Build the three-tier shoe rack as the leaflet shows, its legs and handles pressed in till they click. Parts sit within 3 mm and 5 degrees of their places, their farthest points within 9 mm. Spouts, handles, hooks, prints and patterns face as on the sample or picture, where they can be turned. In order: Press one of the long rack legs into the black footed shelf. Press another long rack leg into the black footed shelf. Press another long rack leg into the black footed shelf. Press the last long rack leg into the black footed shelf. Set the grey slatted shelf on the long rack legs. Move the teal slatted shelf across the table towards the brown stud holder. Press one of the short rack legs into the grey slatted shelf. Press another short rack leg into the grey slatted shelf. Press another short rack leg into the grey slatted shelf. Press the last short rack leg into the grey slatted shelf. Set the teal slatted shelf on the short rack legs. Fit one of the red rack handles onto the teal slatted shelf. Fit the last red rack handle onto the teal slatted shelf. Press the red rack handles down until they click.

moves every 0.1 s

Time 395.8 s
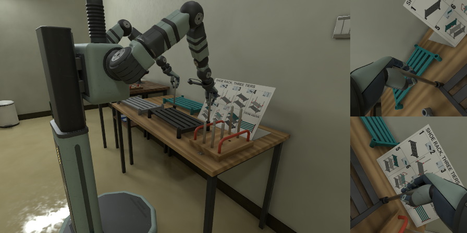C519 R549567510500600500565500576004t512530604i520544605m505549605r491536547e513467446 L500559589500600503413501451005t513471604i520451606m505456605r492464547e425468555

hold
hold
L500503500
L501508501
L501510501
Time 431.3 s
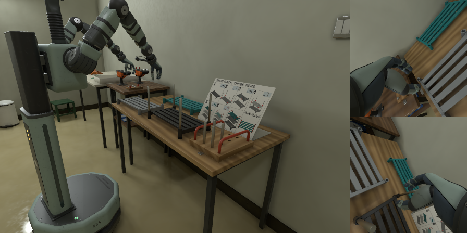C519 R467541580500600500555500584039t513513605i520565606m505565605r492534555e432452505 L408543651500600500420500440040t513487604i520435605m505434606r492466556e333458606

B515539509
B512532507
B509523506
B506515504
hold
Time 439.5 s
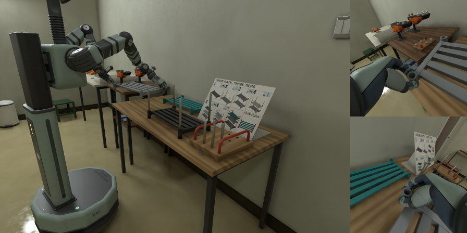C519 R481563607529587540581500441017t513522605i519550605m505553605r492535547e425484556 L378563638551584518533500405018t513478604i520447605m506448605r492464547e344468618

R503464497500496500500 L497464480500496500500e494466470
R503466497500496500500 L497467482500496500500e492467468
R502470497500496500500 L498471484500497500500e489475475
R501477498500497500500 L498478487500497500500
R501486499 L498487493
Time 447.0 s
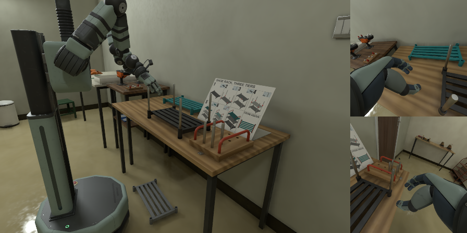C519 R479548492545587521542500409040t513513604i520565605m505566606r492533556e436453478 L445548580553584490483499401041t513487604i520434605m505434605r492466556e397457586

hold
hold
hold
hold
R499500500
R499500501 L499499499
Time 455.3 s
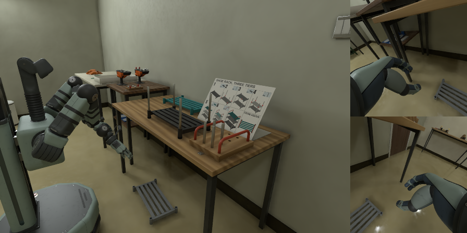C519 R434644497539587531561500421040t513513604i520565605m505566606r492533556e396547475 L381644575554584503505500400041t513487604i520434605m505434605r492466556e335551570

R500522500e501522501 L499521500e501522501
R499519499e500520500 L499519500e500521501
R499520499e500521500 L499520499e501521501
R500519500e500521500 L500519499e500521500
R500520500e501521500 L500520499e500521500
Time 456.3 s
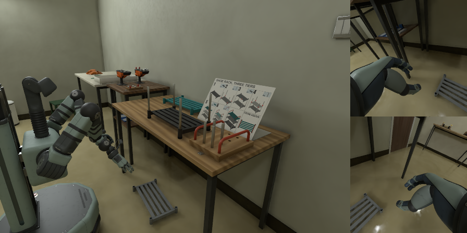C519 R434666497539587531561500421040t513513604i520565605m505566606r492533556e396569475 L381666575554584503505500400041t513487604i520434605m505434605r492466556e335573570

R500520499e500521500 L500519500e500521501
R499519499e500520500 L500519499e500521501
R500520500e501521501 L499521499e501522501
R500520500e501522501 L499520499e501521500
R500520499e500521500 L500519500e500520500
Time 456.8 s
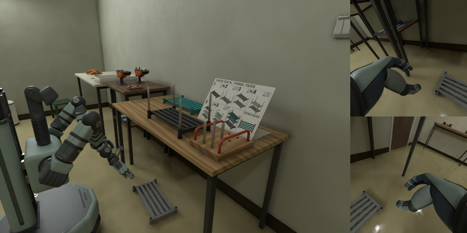C519 R434677497539587531561500421040t513513604i520565605m505566606r492533556e396581475 L381677575554584503505500400041t513487604i520434605m505434605r492466556e336584570

R499518499e500520499 L500518500e499520501
R499520500e501521500 L500520500e500521501
R500521500e501522501 L500521499e501522500
R500522500e500522501 L500521499e501522500
R500520500e500521500 L499520500e500522501
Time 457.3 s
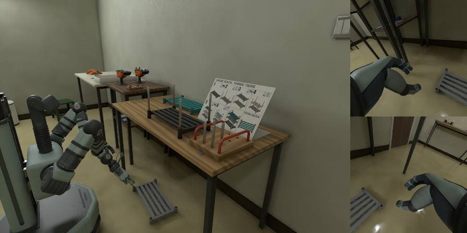C519 R434688497539587531562500421040t513513604i520565605m505566606r492533556e396592475 L381688575554584503505500400041t513487604i520434605m505434605r492466556e336595570

R500519499e500521500 L499519500e499521501
R500520499e501521500 L500520500e500521501
R499519499e500521500 L500519499e500521500
R499520500e500521500 L500520499e500521500
R500521500e501522500 L499521499e500522500
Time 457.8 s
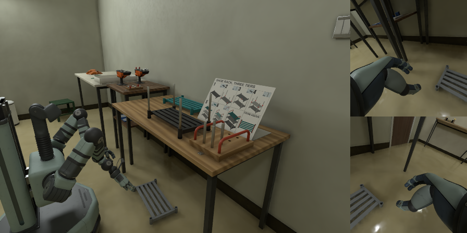C519 R434699497539587531561500421040t513513604i520565605m505566606r492533556e396603475 L381699575554584503505500400041t513487604i520434605m505434605r492466556e335606570

R500522500e501523501 L500522500e501523501
R500520500e500521500 L500519500e500521501
R499517500e499519498 L500516500e497519501
R500512499e499516496 L499512500e494516501
R500508499e499511497 L499509499e496512501
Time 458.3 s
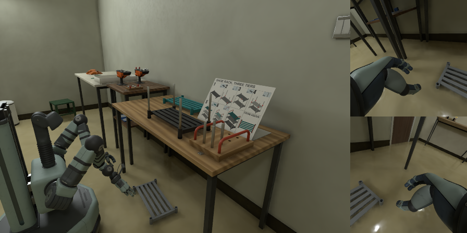C519 R434708497540587531562500421040t513513604i520565605m505566606r492533556e396613474 L381708575554584503505500400041t513487604i520434605m505434605r492466556e334617570

R500505500e500506499 L500505499e499506500
hold
hold
hold
hold
R507509502 L500508499e511502494
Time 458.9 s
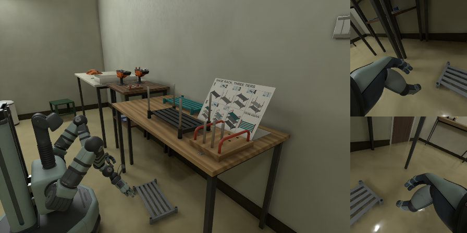C519 R434709497539587531562500421040t513513604i520565605m505566606r492533556e396614474 L381709575554584503505500400041t513487604i520434605m505434605r492466556e334618570

R516518504 L501518498e522504487
R524528507 L502527497e531508480
R530533509 L502531497e536517481
R533537510 L503536496
R534538510 L503539496
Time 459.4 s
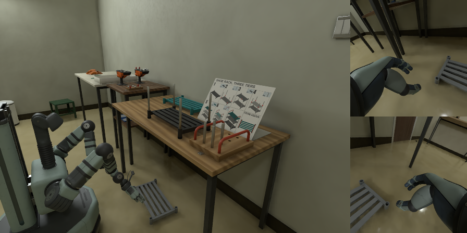C519 R449726501539587530561500421040t513513604i520565605m505566606r492533556e405627481 L383726574554584503505500400041t513487604i520434605m505434605r492466556e350625562

R535539510 L503541496
R535538510 L503540496
R534537510 L503537496
R533536509 L502535496
R529531508 L502530497
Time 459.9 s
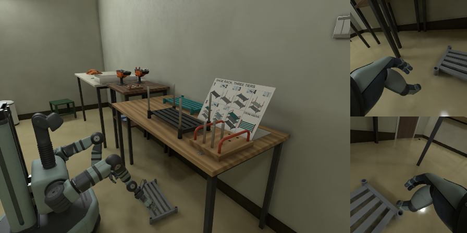C519 R468746507539587531562500421040t513513604i520565605m505566606r492533556e414648486 L384746572554584503505500400041t513487604i520434605m505434605r492466556e365646557

R525527507 L502526497
R520522506 L501521498
R516518505 L501517498
R508509503 L501509499
L500503499
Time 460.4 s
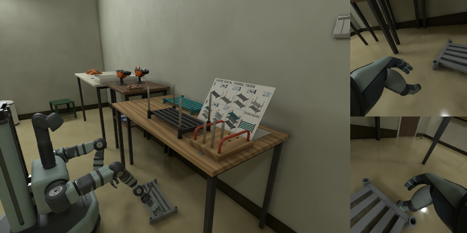C519 R476755509539587531562500421040t513513604i520565605m505566606r492533556e416661488 L385755571554584503505500400041t513487604i520434605m505434605r492466556e368656556

R500499500
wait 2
R500499500
R501499500 L500500501
hold
L500499501
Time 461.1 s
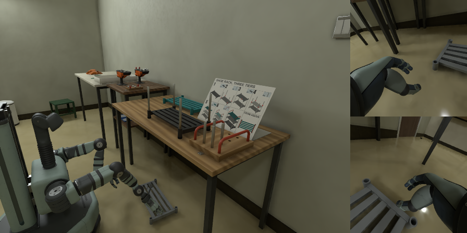C519 R476755509539587531562500421040t513513604i520565605m505566606r492533556e416661488 L385755571554584503505500400041t513487604i520434605m505434605r492466556e368657556

R500499500 L500499500
hold
hold
B504500500
B516501500
B532501500
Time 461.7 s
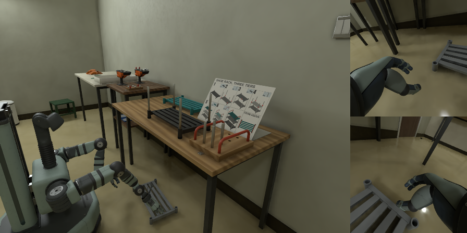C519 R478755511540586531562500421040t513513604i520565605m505566606r492533556e418661489 L387755573554584503505500400041t513487604i520434605m505434605r492466556e370656557

B545502499
B551502499
B550502499
B540501500
B525501500
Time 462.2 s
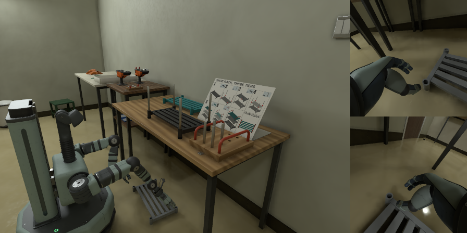C519 R498756525539587531562500421040t513513604i520565605m505566606r492533556e438661503 L407755587554584503505500400041t513487604i520434605m505434605r492466556e390656572

hold
R500498500500501500500
hold
R500500500500500500500
hold
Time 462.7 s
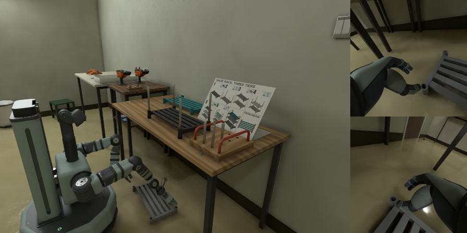C519 R500755526540587530561500421040t513513604i520565605m505566606r492533556e439661505 L409755588554584503505500400041t513487604i520434605m505434605r492466556e392656573

hold
hold
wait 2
Le498501506
Le496505511
Le494507516
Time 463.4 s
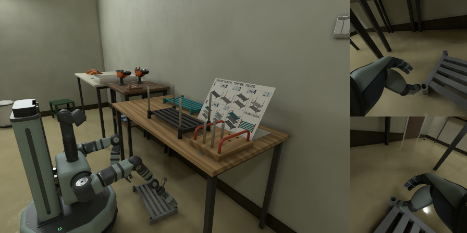C519 R500755526540587531561500421040t513513604i520565605m505566606r492533556e439661505 L409755588554584503505500400041t513487604i520434605m505434605r492466556e391657575

R500503500 L501503499e494513516
R503512501 L503513499e496520513
R505521502 L504522498e500526506
R506526503 L504527497
R507527503 L506528497
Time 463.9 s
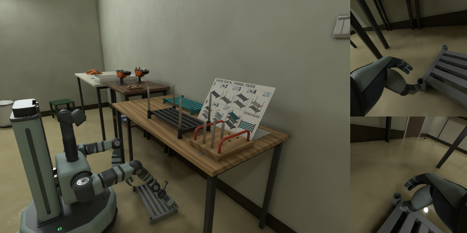C519 R502765527540587531561500421040t513513604i520565605m505566606r492533556e439670506 L410765587554584503505500400041t513487604i520434605m505434605r492466556e390668580

R507525504500499500500 L508527499e504520490
R507520505t500503500i500497500m500497500 L510522499500499499500t500497500i500503500m500503500
R507515504t500505500i500495500m500494500 L509515500t500495500i500505500m500505500
R505511503t500505500i500495500 L507510500500500500500m500505500
Rt500505500i500495500m500494500 L504504500t500496500i500505500m500505500
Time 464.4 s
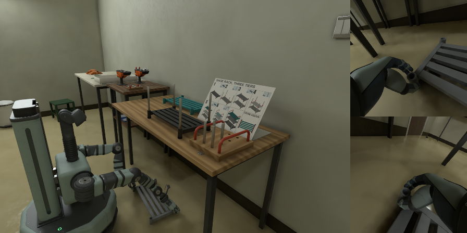C519 R506774530539587531562500422031t513517604i520561605m505560606r492533556e437683506 L415774587554584503506500400032t513483604i520439605m505439605r492466556e391675576

R500500500t500504500i500495500m500494500 L501501500t500496500i500505500m500505500
Rt500504500i500495500m500494500 Lm500505500
R500499500t500504500i500495500m500494500 Lt500497500i500505500m500505500
Rt500499500i500495500m500494500 Lt500497500i500505500m500505500
Ri500495500m500494500 Lt500496500i500505500m500505500
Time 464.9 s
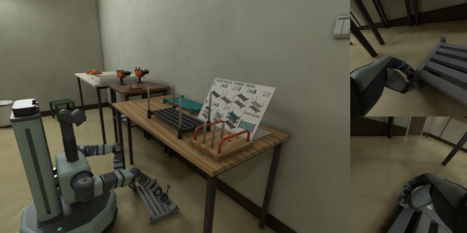C519 R506774530539587531562500422021t513519605i520553605m505553606r492533556e437684506 L415774587554584503506500400022t513480604i520445606m505446605r492466556e391676576

Ri500495500m500500499 Lt500501500i500499500m500505500
Ri500495500 Lt499500500i499501500m500501500
Ri500494500m500501499 Lt500493499i499505499m500502499r500500499
Rt500507499i499497499m500495499r500500499 Lt501486497i499508498m500505497r500500498
Rt501513497i499495497m500492498r500500498 Lt502481495i499510497m500508496r500500497
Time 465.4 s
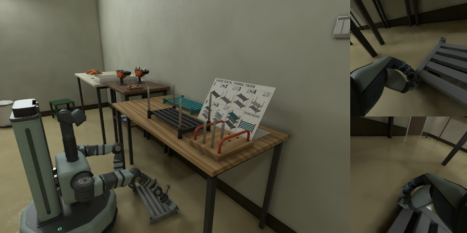C519 R506774529539587531562500422019t513519604i520550606m505552605r492534555e437684506 L415774587554584503506500400019t513479604i520446606m505448605r492466554e391676576

Rt501515497i498494497m499491498r500500497 Lt502483495
Rt501512497m499493497 Lt501482495i499510497m499508497r500500498
Rr500500498 Lr500500498
Rr500500498 Lr500500498
Rr500500498
R499499500 L499500499r500500498
Rr500500498
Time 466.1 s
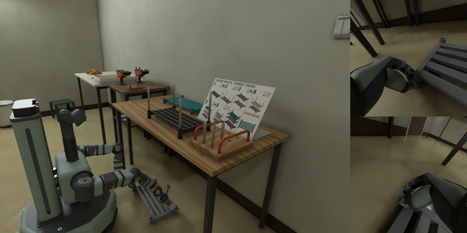C519 R506774530539587531562500422017t512521604i520550605m505551605r492534551e437684506 L415774587554584503506500400018t513478604i520446605m505448605r492466550e391676576

R499499500
Lr500499498
Rr500501498
L500499499
R499490500 L500491499
R499479500 L500480500r500499499
R500465500t501513497m500492497r500501499 L500466499e501470498
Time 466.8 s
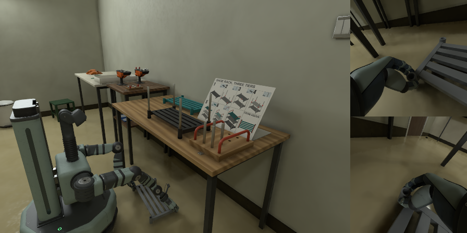C519 R505770529539587531562500422017t512521604i520550605m505551605r492535548e438679506 L415771587554584503506500400019t513478604i520446605m505448605r492465548e392673577

R500459499t501512497 L499458496e504461489
R500453499501498500500t501513497 L496454492500498500500e504455481
R500452500500497500500t501514496i499492497m500491496r499501499 L493453489500497500500e502453476
R500455500500496500500t502516496 L492455488500497500500e498457479
R499459499500496500500 L493458488501497500500e494462486
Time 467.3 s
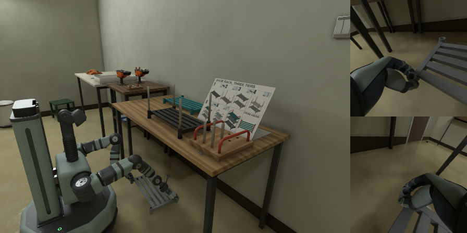C519 R505747529538587533565500424017t512521604i520550605m505551605r491536547e440656503 L412748583554584505509500400019t513478605i520446605m505448605r492464547e392650568

R499465499500497500500m499491496 L494465490500497500500e492466485
R500470500500498500500 L495469491500498500500e491467481
R500480500 L496480494e494478486
L498492497500499500500
R500499499500500500500
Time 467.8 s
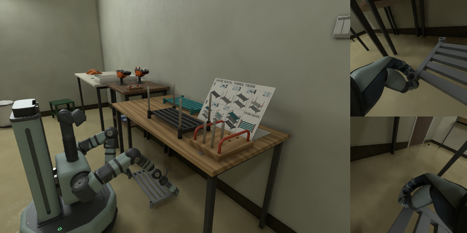C519 R505735529537587534568500426017t512521604i520550605m505550605r491536546e439645500 L410735579554584507513500401019t513478605i520446605m505449605r492464547e389637561

hold
hold
hold
B498500500
B490500500
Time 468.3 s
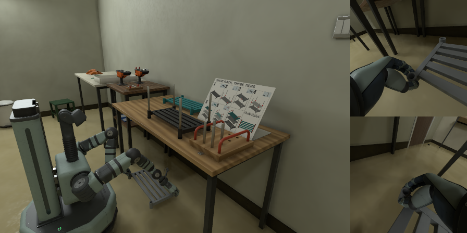C519 R504735528536587534568500426017t512521604i520550605m505550605r491536546e439645500 L410736579554584507514500401018t513478605i520446605m505449605r492464547e389637560

B477500500
B463499500
L499498500 B451499500
B443499500
B438499500
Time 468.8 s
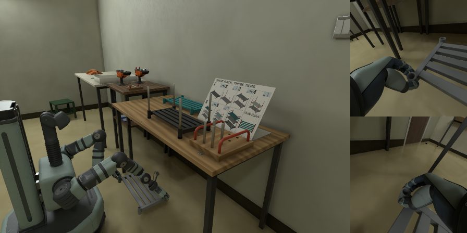C519 R485735515537587534568500426017t512521604i520550605m505550605r491536546e422645488 L390735565554584508514500401018t513478605i520446605m505449605r492464547e372637549

B438499500
B439500500
B443500500
B450499500
B461499500
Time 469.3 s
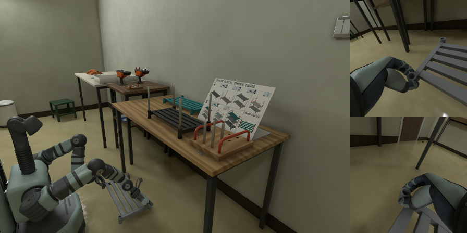C519 R460735498537587534568500426017t512521604i520550605m505550605r491536546e396645470 L365735548554584508514500401018t513478605i520446605m505449605r492464547e346637531

B473500500
B487500500
hold
hold
L499499500500501500500
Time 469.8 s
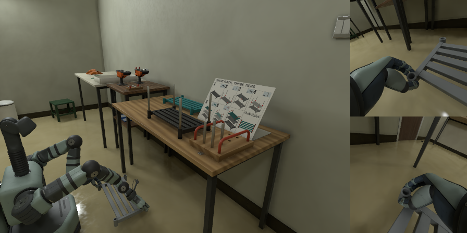C519 R456735495536587534568500426017t512521604i520550605m505550605r491536546e390646466 L361736546554584507514500401018t513478605i520446605m505449605r492464547e341637527

hold
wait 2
Rt502517495i499494498m500490495
R500496500 L500496500
R500492500e500495500 L500493500e500494501
R499488500e500491501 L499489500e501491501
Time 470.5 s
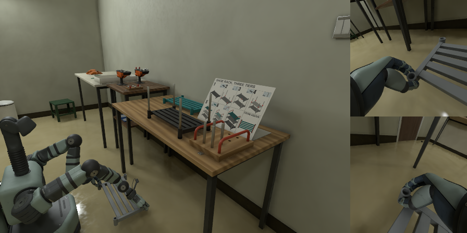C519 R456733495537587534568500426017t512521604i520550605m505550605r491536546e390644466 L361734546554584507513500401018t513478605i520446605m505449605r492464547e340636527

R499486500e501488501 L499486500e501488500
R499484500e501485501 L499483500e500484500
R500479500e500481500 L500479499e500480501
R500475500e500478500 L500476499e499478502
R500472500e500476499 L499473500e498475502
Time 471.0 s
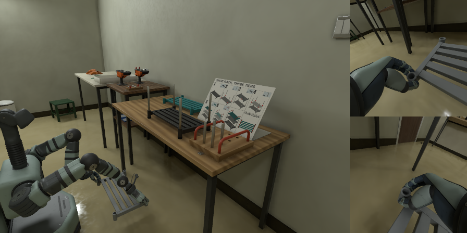C519 R456723495537587534568500426017t512521604i520550605m505550605r491536546e390635466 L361723546554584507513500401018t513478605i520446605m505449605r492464547e340626527

R499471500e499475499 L499471500e497472501
R499476499e500478500 L499476500e499477501
R500477499e500479500 L500478500e500479501
R500477500e500480500 L500477500e500479501
R500477500e500480500 L499477500e499478501
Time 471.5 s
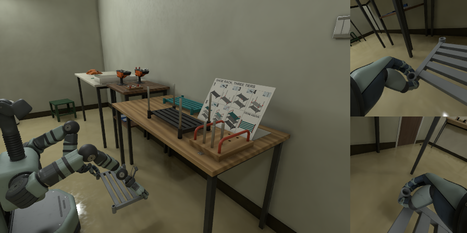C519 R456710495537587534568500426017t512521604i520550605m505550605r491536546e390621466 L361710546554584507513500401018t513478605i520446605m505449605r492464547e340613527

R499480500e500482501 L499479500e500481501
R500478500e500480501 L499478500e500480501
R500476500e500479500 L499477500e500479501
R500477499e501480500 L500478499e500479501
R500477499e500480500 L500478499e500479501
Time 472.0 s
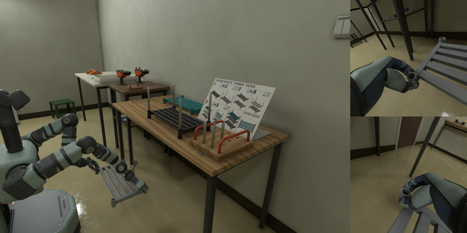C519 R456698495537587534568500426017t512521604i520550605m505550605r491536546e390610466 L361699546554584507513500401018t513478605i520446605m505449605r492464547e340601527

R499478500e500480500 L499478500e500479501
R499476500t503517495e500479500 L499476500e499478502
R499478500e500480500 L499478500e500479502
R500478500e500481501 L499479500e500480501
R500479500e500481501 L499480500e500481501
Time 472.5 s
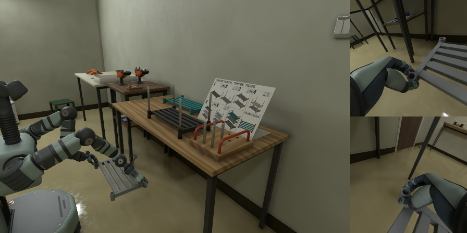C519 R456687495536587534568500426017t512521604i520550605m505550605r491536546e390599466 L361688546554584507513500401018t513478605i520446605m505449605r492464547e340590527

R500479499e501481500 L499479500e500480501
R499477499e501480500 L499477500e500479501
R499476499e500479500 L499476499e500478502
R500475500e500479500 L499476499e499478502
R500478500e500481501 L499479500e500480501
